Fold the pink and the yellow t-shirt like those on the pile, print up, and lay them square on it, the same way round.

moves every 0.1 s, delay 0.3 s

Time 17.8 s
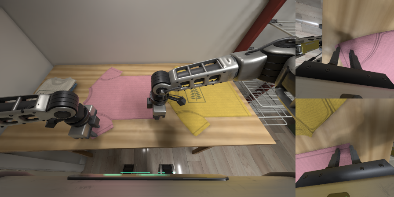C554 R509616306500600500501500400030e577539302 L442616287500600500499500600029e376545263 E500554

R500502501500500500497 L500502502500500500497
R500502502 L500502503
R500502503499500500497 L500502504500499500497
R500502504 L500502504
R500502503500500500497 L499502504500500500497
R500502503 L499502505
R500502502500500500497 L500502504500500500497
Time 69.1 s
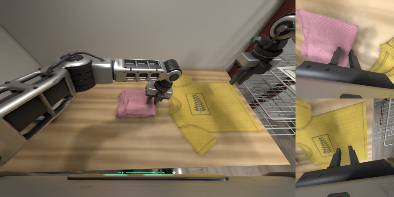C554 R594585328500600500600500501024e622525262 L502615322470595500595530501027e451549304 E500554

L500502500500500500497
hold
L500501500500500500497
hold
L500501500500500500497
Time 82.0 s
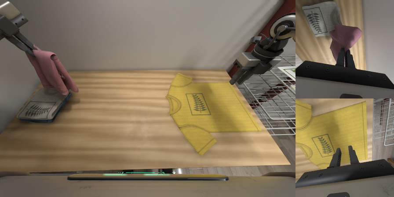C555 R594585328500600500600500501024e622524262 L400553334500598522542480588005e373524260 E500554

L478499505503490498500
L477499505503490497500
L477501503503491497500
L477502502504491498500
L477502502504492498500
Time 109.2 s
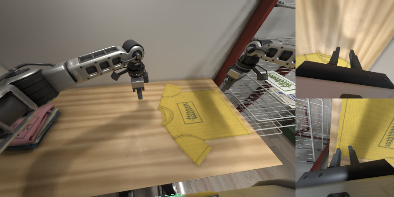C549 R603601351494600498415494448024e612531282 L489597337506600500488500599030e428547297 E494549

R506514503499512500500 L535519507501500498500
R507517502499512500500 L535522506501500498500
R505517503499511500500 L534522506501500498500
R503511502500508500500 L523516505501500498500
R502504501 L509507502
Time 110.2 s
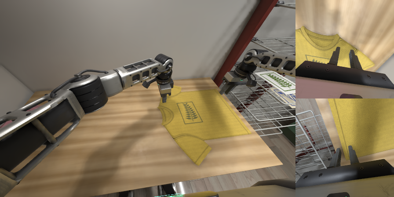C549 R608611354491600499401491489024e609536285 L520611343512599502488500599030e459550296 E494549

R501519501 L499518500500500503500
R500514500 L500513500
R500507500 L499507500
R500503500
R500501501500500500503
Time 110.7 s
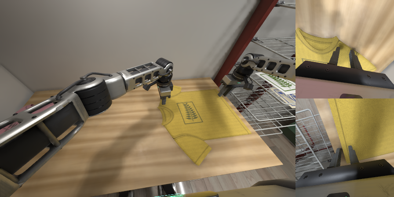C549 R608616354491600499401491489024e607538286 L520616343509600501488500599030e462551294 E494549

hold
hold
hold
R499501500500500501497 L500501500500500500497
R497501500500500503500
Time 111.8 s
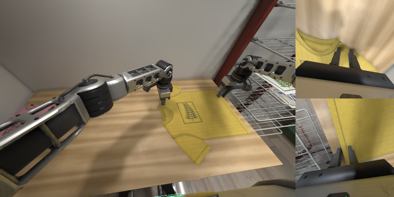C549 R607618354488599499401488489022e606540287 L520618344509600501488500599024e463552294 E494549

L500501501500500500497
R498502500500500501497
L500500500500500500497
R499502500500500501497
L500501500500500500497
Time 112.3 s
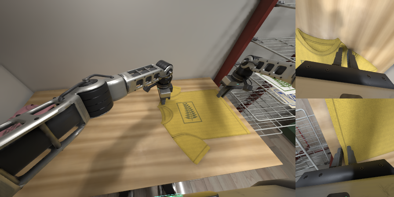C549 R606618354484599498402484489017e606540287 L520618344509600501488500599016e463552294 E494549

R499502500500500500497
L500501500500500500497
R499501500500500501497
hold
L500501501
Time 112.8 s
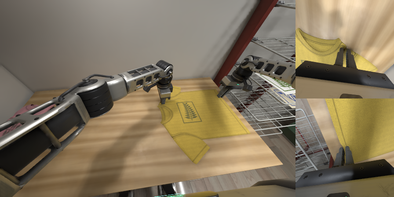C549 R606618354483599498402483489007e606541287 L520618344509600501488500599010e463552294 E494549

hold
hold
hold
R500502499500500499497 L500500500500500500497
R499502499
R499502499
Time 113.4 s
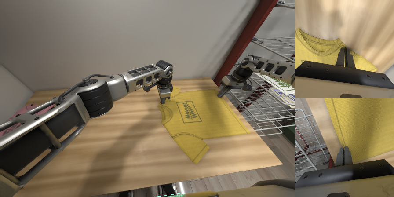C549 R606618354482598499402482489003e606541287 L520618344509600501488500599005e463552294 E494549

R500502499499500500504
hold
L500501501500500500504
hold
hold
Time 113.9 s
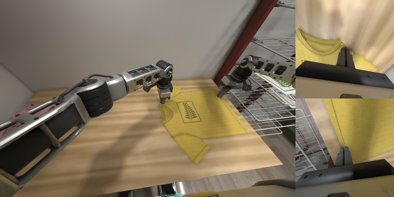C549 R605618354483598498402483489002e607540287 L520618344509600501488500599003e463552294 E494549

R501495499500500501500 L500494500
R501488499500500502500 L501488500
R501484499500500502500 L500485500
R500483499499500502500 L500485500
R500480499500500502500 L499483499501500500500
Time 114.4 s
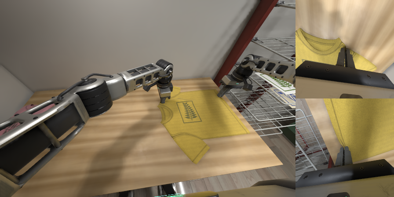C549 R605617354482598498402482488002e607540287 L520617343509600501488500599004e462552294 E494549

R500478499501500503500e506488494 L499481498
R499477499502500503500 L499480498502500501500
R499478498502500503500 L500479499502500501500
R499478498502500503500 L499480499502500500500
R500477498502500502500 L499480498502500500500
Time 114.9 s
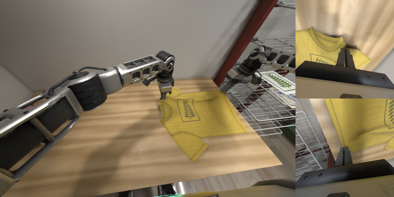C549 R605606353477597499403477488002e609536284 L519607343509600503488498599004e459548296 E494549

R499478498502500501500 L498479497503500501500
R499479497503500501500 L499479497503500501500
R499480497503500501500 L499480498503500501500
R498480497503500501500 L499480497503500501500
R498480497503500501500 L499480497503500501500
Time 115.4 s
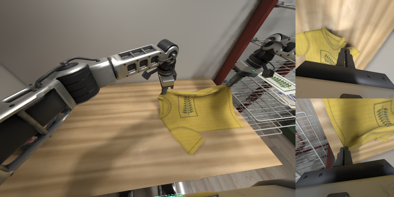C549 R604594352474596503404475487002e614531279 L519596342507599508488493599004e455543298 E494549

R499480497503500500500 L498480497503500502500
R499480497503500500500 L499480497503500502500
R499480497503500501500 L499480497503500501500
R499480497503500501500 L499480497503500501500
R498481498503500501500 L499481497502500501500
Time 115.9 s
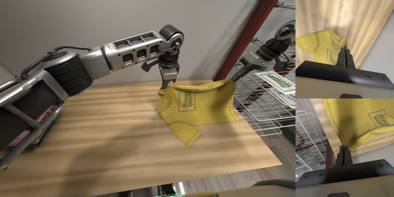C549 R604583350473596509404475486002e617528274 L518584340505599514489487598004e452538299 E494549

R499488499 L499488499502500501500
hold
R500500500
hold
hold
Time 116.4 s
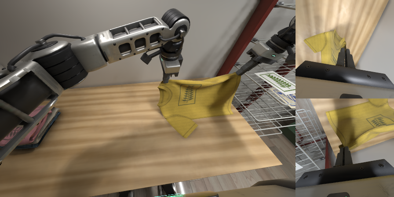C549 R603574349472595514405474485002e619527270 L518576339503598518489482598004e451532300 E494549

hold
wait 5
R500498500501500499500 L500498499
R499489498502500500500 L499489498502499501500
R497479497504500501500 L497479497504499502500
R496475496504500501500 L496474496504500502500
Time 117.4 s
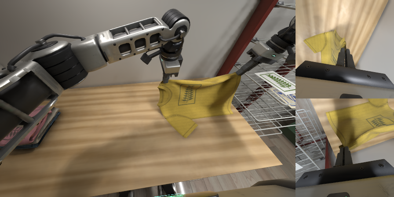C549 R603574349472595514405474485002e619527270 L518576339503598518489482598004e451532300 E494549

R496475496504500500500 L496474496504500502500
R496475496504500500500 L496475497504499502500
R496474496505500501500 L496475496504499503500
R496474496505499501500 L496475496504500503500
R496475496504500501500 L496475496504500502500
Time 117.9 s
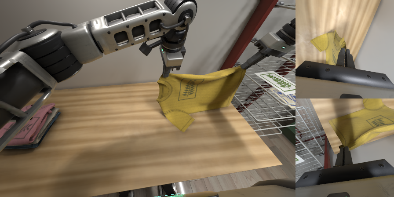C549 R602564348472594520405475483002e621525266 L516566338500597524489476596004e450526300 E494549

R492475497504500501500 L492474497505500501500
R488474498505500501500 L488473498505500501500
R487473499505500501500 L486474499505500501500
R487473499505500501500 L487474498505500501500
R486474498505500500500 L487474498506500501500e488480495
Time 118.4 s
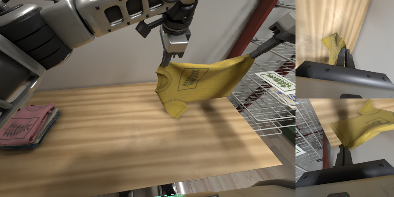C549 R600551346471592527405475481002e622524263 L514553336497595531489469594004e448518299 E494549

R485476498505500500500e499492499 L486476499505500501500e485475492
R482483500504500501500 L481483500503499500500e481480493
R478492501 L477492501e477490495
R475497502501499500500 L475497502501500500500
R474497502 L475497502
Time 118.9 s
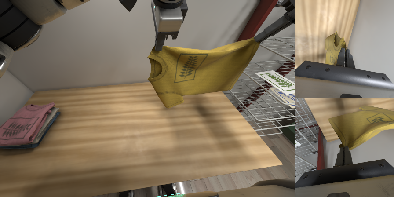C549 R591535345470588537405477479002e622520263 L506537335495591541490458590004e441507297 E494549

R474497501501500500500 L475496501
R475497501 L475497501501500501500
R475497502501500501500 L475497501
R475497501 L475497502501500500500
R475496501501500500500 L475497502
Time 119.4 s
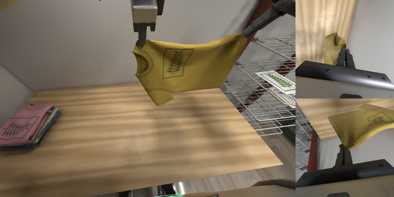C549 R578531345470587539405477478002e620518266 L493533336495590543489457589004e429505295 E494549

R475496502 L474497502501500500500
R474498503501500500500 L474498502
R474500503 L474499503501500501500
R474500504501500501500 L474500504
R474500504e491493511 L473500504501500500500
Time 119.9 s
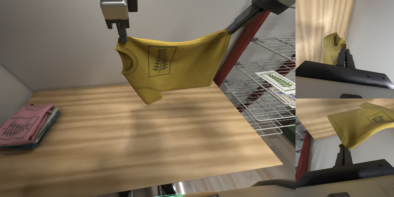C549 R564529347470586540405477477002e617515271 L479532337495589545490455589004e416506292 E494549

R473500504501499500500e490491511 L473500504
R473499504502499500500 L473500504501499500500
R474500504 L474500505502499500500
R474500504501500500500 L474500505
R474500504 L474500504
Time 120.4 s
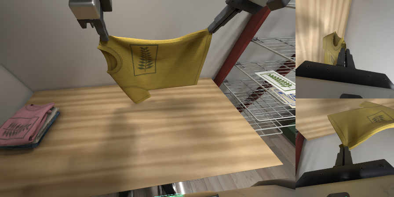C549 R551530348469586541405477477002e612512278 L465532338495589546490454588004e405509287 E494549

R473500504501500500500 L473500504501500501500
R474500504 L473500504
R474500504501500501500 L474499504501500500500
R474500504502500501500 L474499504501500500500
R474500504 L474500504501500500500
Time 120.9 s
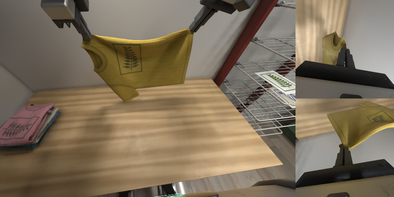C549 R535530351469585543406478476002e605508285 L449532341494587548490452587004e395512281 E494549

R474500504e482491511 L474501504501500500500
R474500505 L474501505
R474500505 L474500505
R475501505 L474500505
R475501505 L475500505
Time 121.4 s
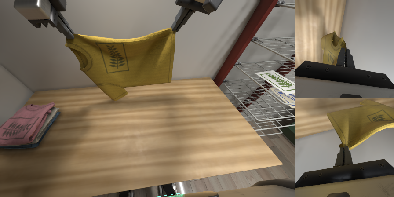C549 R520530353469584545406478476002e596505292 L435532344494587549490450586004e388515275 E494549

R475501504 L475501504
R475500504 L474501504
R474500505 L474501505
R474501505 L474500505
R475501505 L476500505
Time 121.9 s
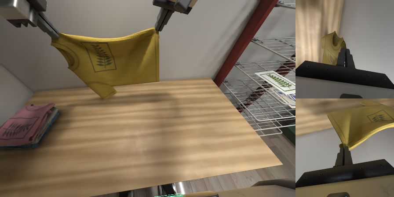C549 R506530356469584545406478476002e585503298 L421532346494587550490450586004e383518269 E494549

R480500505 L480501506
R485501506 L485501507
R487501507 L487501507
R488501507 L488501506
R493500504 L492501504
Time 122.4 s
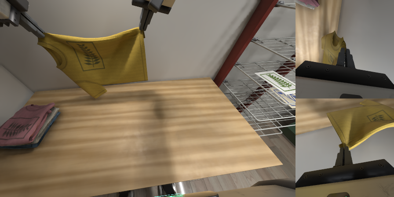C549 R493531359469584545406478476002e573502302 L407533349495587550490450586004e380519266 E494549

R498500501
hold
hold
hold
hold
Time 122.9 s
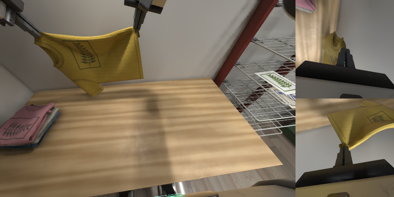C549 R488531362468584545406477476002e567502303 L402533352494587550490450586004e380520266 E494549

hold
hold
hold
hold
hold
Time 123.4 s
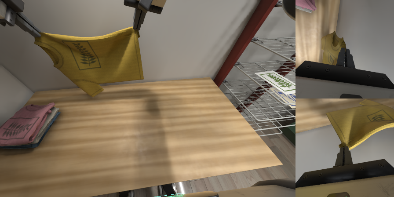C549 R488531362468584545406477476002e567502304 L402533352494587550490450586004e380520266 E494549

hold
hold
hold
hold
hold
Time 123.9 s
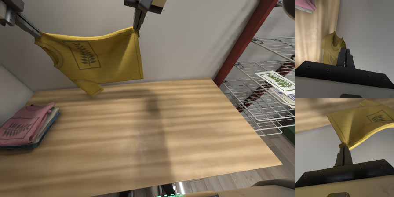C549 R488531362468584545406477476002e567502304 L403533352494587550490450586004e380520266 E494549

hold
hold
hold
hold
R499501507501500500500 L499500507501500500500
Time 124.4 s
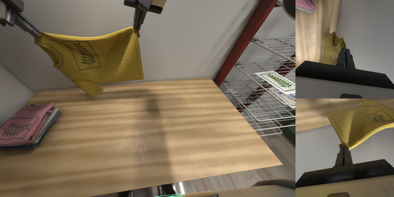C549 R488531362468584545406477476002e567502304 L403533352494587550490450586004e380520266 E494549

R498501514503500500500 L498501514503500500500
R498502518503500500500 L498502517503500501500
R498501518503500500500 L498502517503500501500
R498501517503500501500 L498501517504500500500
R498502516503500501500 L498501517504500500500e504498505
R499504515503500500500 L498503515
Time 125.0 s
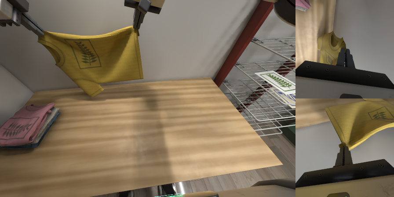C549 R487532367468582547406478475002e565503304 L402534357494585552490448585004e382520268 E494549

R498505514 L499504514502500501500
R498505513502500500500 L498506513
R498507512 L498507512501500500500
R499511506 L499511506501500500500
R500515498 L500515498
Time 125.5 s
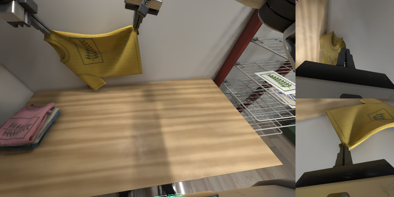C549 R486534376468580551406479474002e561505306 L401536366493582556491443582004e385520272 E494549

R502513490 L501513490
R503508485499500500500 L502508485499500500500
R503506483 L502506483
R502506483498500500500e511495496 L502506483499500499500
R502507483e509496497 L502507483498500499500
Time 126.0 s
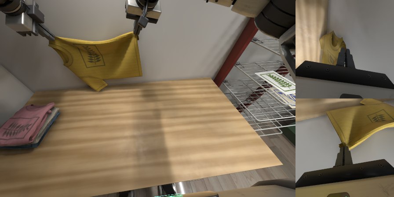C549 R486540376468579552406479474002e562508307 L401542366493582557491443581004e384522271 E494549

R502507484498500500500 L502508484
R502508484 L502508484498500500500
R502509484498500500500 L502508484
R502508484 L502508484498500500500
R502509485498500499500 L502509485
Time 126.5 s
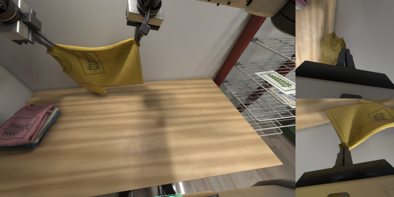C549 R487543367468581550406478475002e568507305 L402545357494583555490445583004e379524265 E494549

R502510486 L502510486
R502511486499500500500 L501511486499500500500
R502511486499500500500 L501511486
R502511487 L502511487499500499500
R501511487499500500500 L502511487498500499500
